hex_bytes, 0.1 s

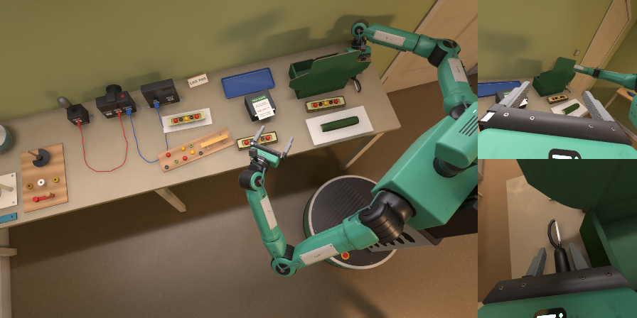R 554 1412 909, 10 78 -61, -99 0 -15, 47. L 122 1153 473, 47 7 88, 87 -18 -45, 110. Base. Camera 1461, -2 95 31, 100 2 0

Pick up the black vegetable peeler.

7BB80585A7F980480892C800800800800800800000800800800
